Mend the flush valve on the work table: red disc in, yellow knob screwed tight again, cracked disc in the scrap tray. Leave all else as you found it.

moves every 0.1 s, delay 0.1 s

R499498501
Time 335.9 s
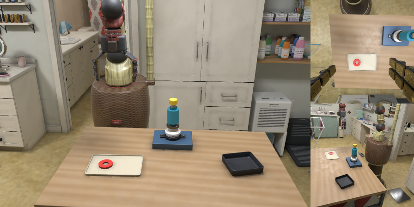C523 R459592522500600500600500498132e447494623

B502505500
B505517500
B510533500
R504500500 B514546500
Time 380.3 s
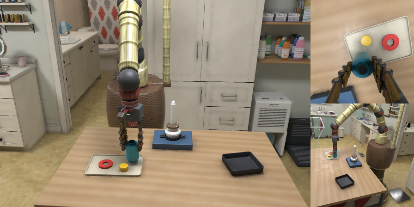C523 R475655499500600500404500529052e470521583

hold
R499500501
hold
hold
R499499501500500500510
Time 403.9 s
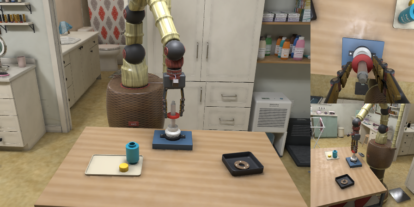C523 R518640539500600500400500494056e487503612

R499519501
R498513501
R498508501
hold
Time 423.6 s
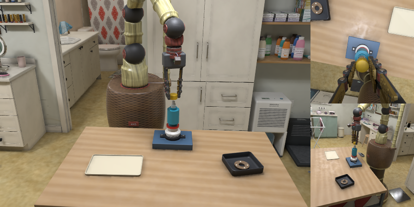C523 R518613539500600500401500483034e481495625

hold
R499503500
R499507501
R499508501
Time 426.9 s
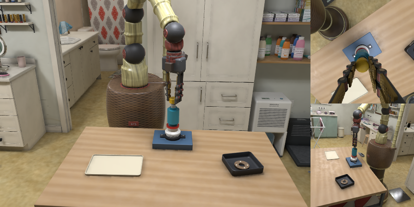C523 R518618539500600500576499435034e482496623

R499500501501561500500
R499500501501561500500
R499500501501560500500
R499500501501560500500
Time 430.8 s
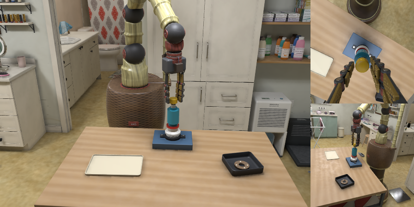C523 R518618539500600500578500563045e482496623

R499498501500444499500
R499498501499444499500
R499498501499443500500
R499498502500444500500
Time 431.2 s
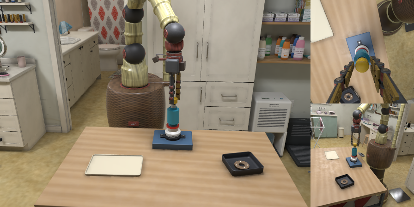C523 R518618539500600500511500599045e482496623

R499498501500444500500
R499499501500444500500
R499499501499443499500
R499498502500451499500
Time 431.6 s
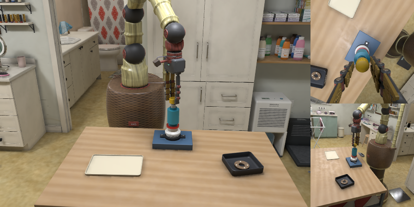C523 R518618539500600500438500578045e482496623

R499498501500472500500
R499498501500490500500
hold
R499498501500500500479
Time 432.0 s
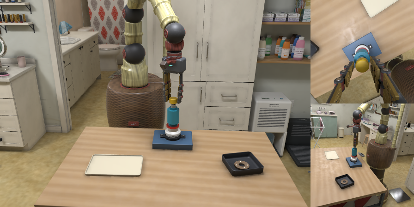C523 R518618539500600500414500552045e482496623

hold
hold
hold
hold
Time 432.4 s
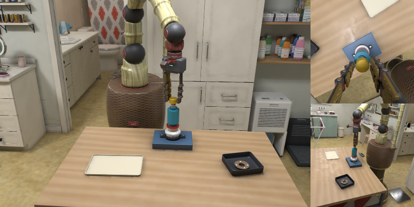C523 R518618539500600500415500552040e482496623

hold
hold
hold
hold
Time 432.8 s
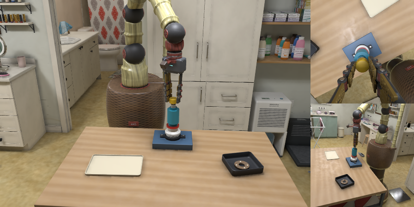C523 R518618539500600500415500552034e482496623

hold
R499498501500508500500
R499499501500528500500
R499499501500547500500
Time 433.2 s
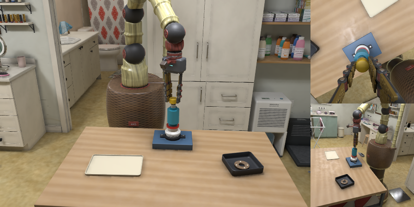C523 R518618539500600500419500558034e482496623

R499499502500556500500
R499499502500556500500
R499499502500556500500
R499499502500556500500
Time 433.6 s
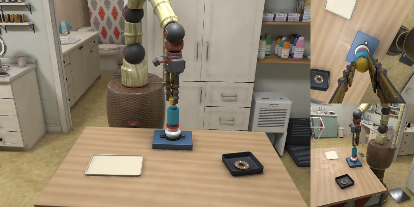C523 R518618539500600500480500598034e482496623

R499499502500557500500
R499499501500557500500
R499499501500557501500
R499499501500556501500
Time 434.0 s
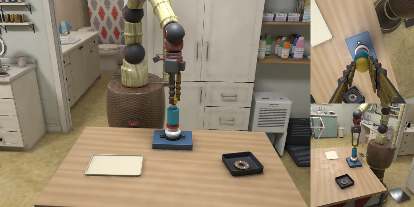C523 R518618539500600500555500583034e482496623

R499499501500556500500
R499499501500557500500
R499499501500557500500
R499499501500556500500
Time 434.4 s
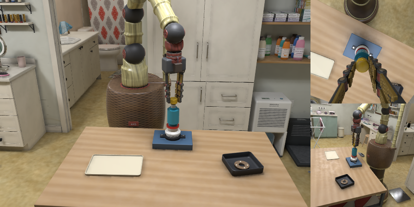C523 R518618539500600500595500530034e482496623

R499499501500556500500
R499499501500557500500
R499499501500557500500
R499499501500556500500
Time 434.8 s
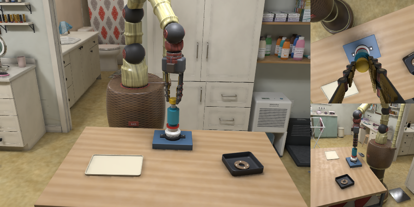C523 R518618539500600500589500454034e482496623

R499499501500556500500
R499499501501557500500
R499499501501557500500
R499499501501557500500
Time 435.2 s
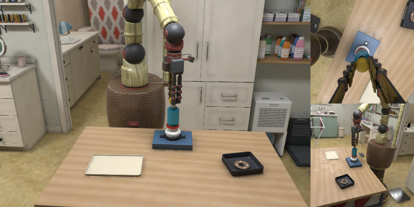C523 R518618539500600500530500405034e482496623

R499499501501556500500
R499499501501556500500
R499499501501556500500
R499499501501549500500
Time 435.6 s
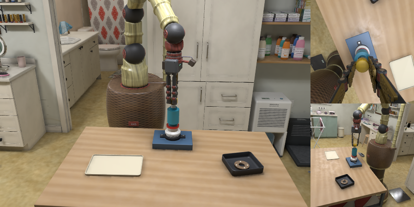C523 R518618539500600499446500416034e482496623

R499499501501529500500
hold
hold
R499499501500500500511
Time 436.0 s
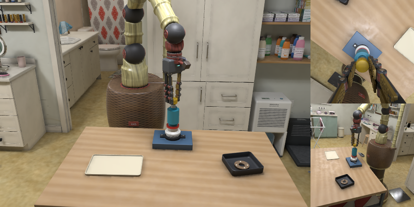C523 R518618539500600500420500440034e482496623

hold
hold
hold
hold
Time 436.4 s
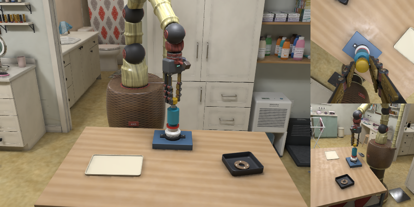C523 R518619539500600500420500440045e482496623

hold
R499498502500498500500
R499498501500482500500
R499498501500462500500
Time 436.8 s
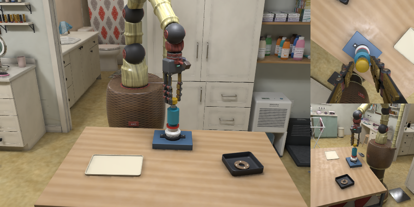C523 R518618539500600500426500433045e482496623

R499498501500448499500
R498498501500444499500
R498498501500443500500
R499499501500444500500
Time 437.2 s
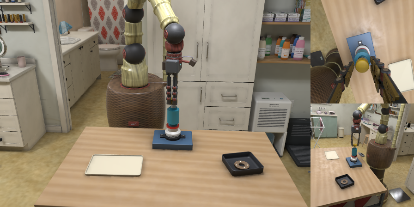C523 R518618539500600500481500402045e482496623

R499499502500444500500
R499499502500444499500
R499498501500443499500
R499498501500443500500
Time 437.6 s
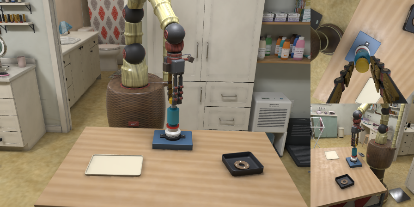C523 R518619539500600500555500417045e482496623

R499498501500444500500
R499498501500444500500
R499498501500444499500
R498498501500443499500
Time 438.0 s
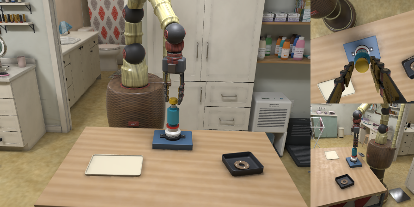C523 R518618539500600500599500490045e482496623

R498499501499443500500
R499499501499444500500
R499499502500444500500
R499498501500444500500
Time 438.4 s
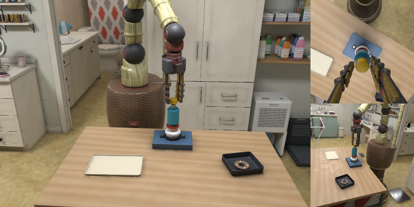C523 R518619539500600500578500563045e482496623

R499498501500443500500
R499498501500443499500
R499498502500444499500
R499498501500444500500
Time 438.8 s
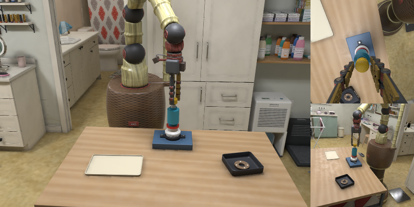C523 R518618539500600500511500599045e482496623

R499498501499444500500
R499499501500443500500
R499499502500444499500
R499498501500445500500
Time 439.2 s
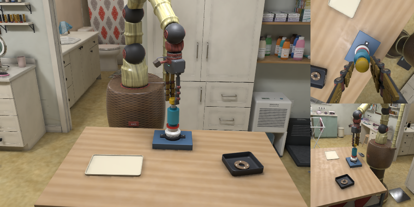C523 R518619539500600500438500578045e482496623

R499498501499461500500
R499498501500482500500
hold
R499498501500500500479
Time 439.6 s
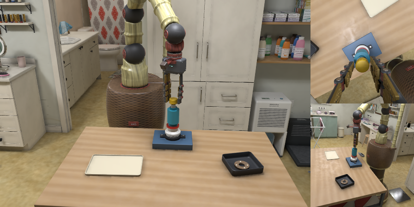C523 R518618539500600500415500552045e482496623

hold
hold
hold
hold
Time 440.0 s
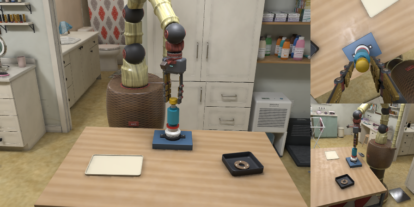C523 R518618539500600500415500552042e482496623

hold
hold
hold
hold
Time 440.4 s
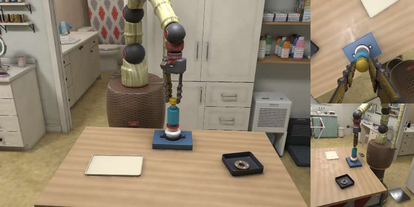C523 R518618539500600500415500552034e482496623

hold
R498499501500501499500
R498499501500518500500
R498499501500539500500
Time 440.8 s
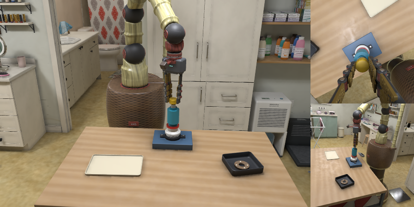C523 R518618539500600500419500559034e482496623

R499499501500553500500
R499499501500556500500
R499499501500556500500
R498499501500556500500
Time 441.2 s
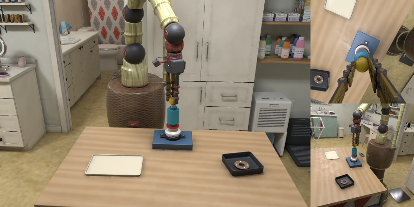C523 R518618539500600500481500598034e482496623

R499499501500556500500
R499499502500557500500
R499499502500557500500
R499499502501556500500
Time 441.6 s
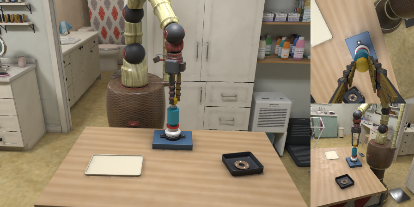C523 R518619539500600499555500583034e482496623

R499499502501556500500
R499499502501557500500
R499499502501557500500
R499499502500556500500
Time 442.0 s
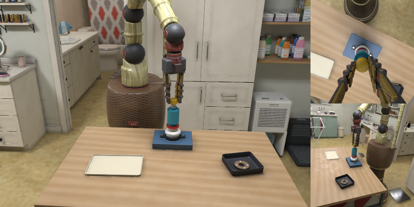C523 R518619539500600500596500529034e482496623

R499499502500556500500
R499499502501557500500
R499499501501557500500
R499499501500557500500
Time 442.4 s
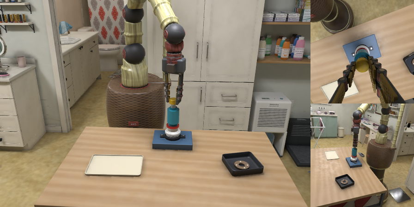C523 R518619539500600500584500445034e482496623

R499499501500556500500
R499499501500556500500
R499499501500556500500
R499499501500557500500
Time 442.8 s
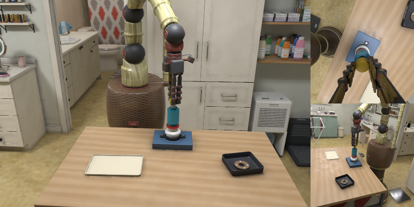C523 R518619539500600500521500402034e482496623

R499499501500557500500
R499499501500557500500
R499499501500556500500
R499499501500555500500
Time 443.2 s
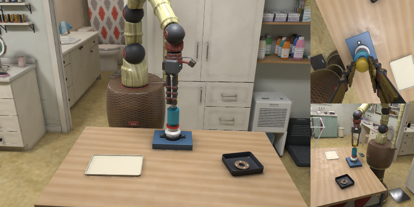C523 R518619539500600500446500416034e482496623

R499499501500539500500
R499499501500518500500
hold
hold
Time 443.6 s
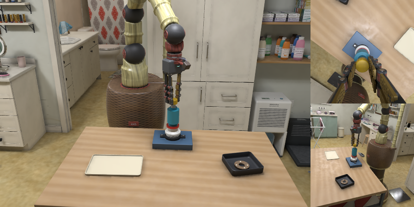C523 R518619539500600500420500439034e482496623

R499499501500500500511
hold
hold
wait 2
R499498501
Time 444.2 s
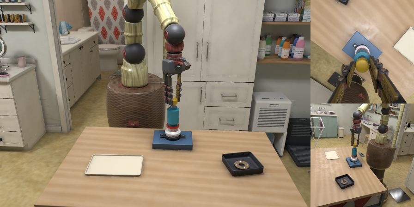C523 R518619539500600500420500439045e482496623

R499498501500499500500
R499498501500482500500
R499498501500460500500
R499498501500445499500
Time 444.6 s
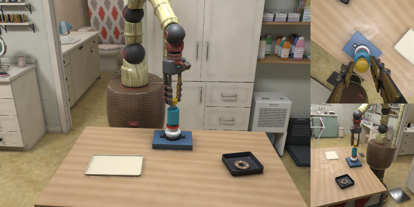C523 R518619539500600500431500428045e482496623

R499498502500442499500
R498498502500441500500
R498498501500441500500
R499498501500441500500
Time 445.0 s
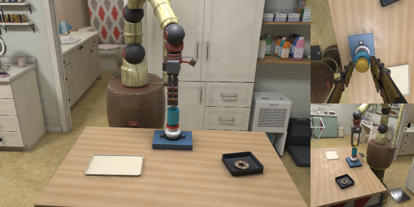C523 R518619539500600500504500400045e482496623

R499499501500442500500
R499499502500441500500
R499498501500441499500
R499498501500441499500
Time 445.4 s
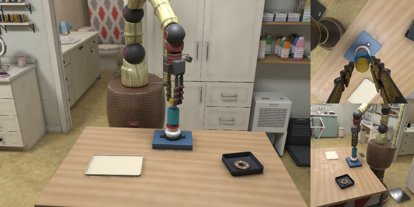C523 R518619539500600500575500434045e482496623

R499498501500442500500
R499498501500441500500
R499498501500441500500
R499498501500441499500
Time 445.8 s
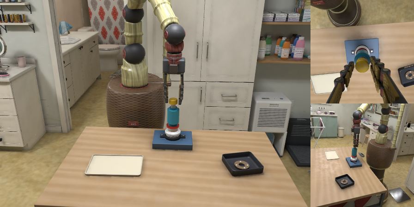C523 R518619539500600500600500500045e482496622

R498499502500442500500
R498498501499442500500
R499498501499443500500
R500498501500459499500
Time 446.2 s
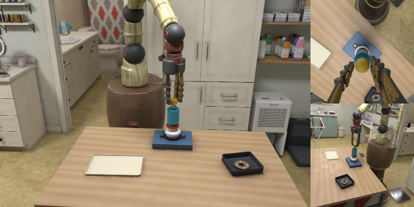C523 R518619539500600500569500572045e482496623

R499499501500481500500
R499499501500496500500
R499498501500500500479
hold
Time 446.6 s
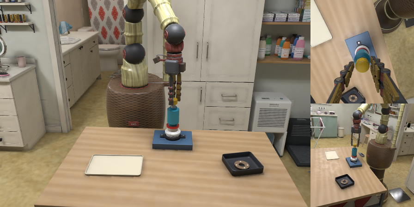C523 R518619539500600500539500592045e482496623

hold
hold
hold
hold
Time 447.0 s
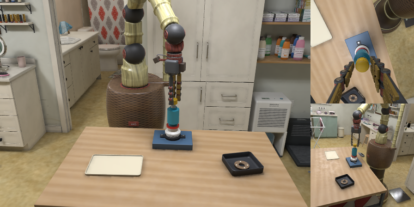C523 R518619539500600500539500592040e482496623

hold
hold
hold
hold
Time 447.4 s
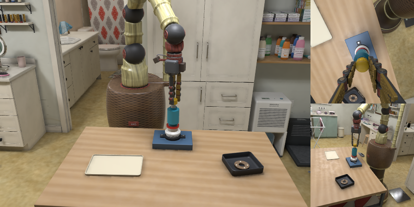C523 R518619539500600500539500592034e482496623

R499499502500501500500
R499499502500519500500
R499499502500541500500
R499499502500556500500
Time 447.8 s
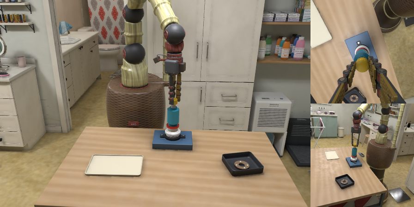C523 R518619539500600500553500585034e482496623

R499499502500559500500
R499499502500560500500
R499499502500560500500
R499499502500560500500
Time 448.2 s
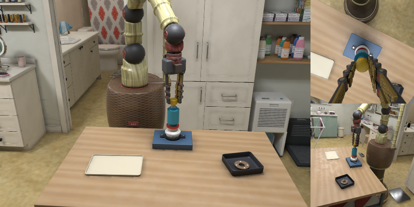C523 R518619539500600500596500529034e482496623

R499499502500560500500
R499499502501560500500
R499499501501560500500
R499499501501560500500
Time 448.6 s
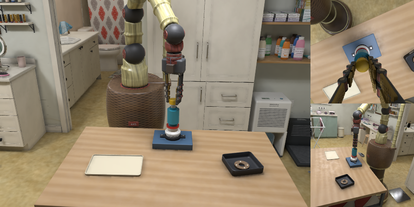C523 R518619539500600500580500441034e482496623

R500499501500560500500
R500499501500554500500
R500499501501547500500
R500499501501539500500
